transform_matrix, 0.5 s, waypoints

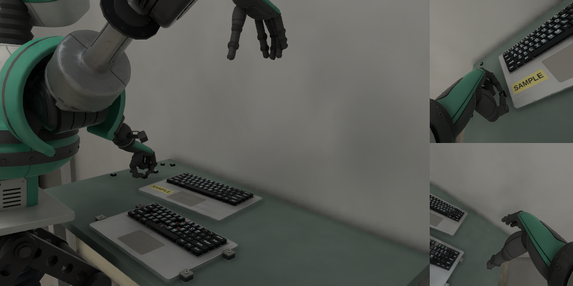R 418 -264 454, 0 0 -100, 100 0 0, 96, tips 15 -12 123, 21 106 124, 4 106 125, -13 107 122, -28 104 102. L 461 205 37, 2 1 -100, -98 -19 -2, 5, tips 18 -31 106, 19 -58 108, 6 -44 70, -10 -40 62, -22 -39 56. Base. Camera -252 -855 500, 67 69 -26, 72 -69 2
right matrix: -0.002 1.000 -0.001 0.418 1.000 0.002 0.003 -0.264 0.003 -0.001 -1.000 0.454; gripper: 0.096; thumb: 0.015 -0.012 0.123; index: 0.021 0.106 0.124; middle: 0.004 0.106 0.125; ring: -0.013 0.107 0.122; little: -0.028 0.104 0.102
left matrix: 0.195 -0.981 0.015 0.461 -0.981 -0.195 0.008 0.205 -0.005 -0.017 -1.000 0.037; gripper: 0.005; thumb: 0.018 -0.031 0.106; index: 0.019 -0.058 0.108; middle: 0.006 -0.044 0.070; ring: -0.010 -0.040 0.062; little: -0.022 -0.039 0.056
base: 0.000 0.000 0.000

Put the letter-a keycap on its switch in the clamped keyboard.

right matrix: -0.002 1.000 -0.001 0.418 1.000 0.002 0.004 -0.264 0.004 -0.001 -1.000 0.454
left matrix: -0.662 -0.749 0.013 0.498 -0.749 0.662 -0.005 0.129 -0.005 -0.013 -1.000 0.044; gripper: 0.003; thumb: 0.018 -0.032 0.105; index: 0.019 -0.057 0.107; little: -0.021 -0.039 0.056
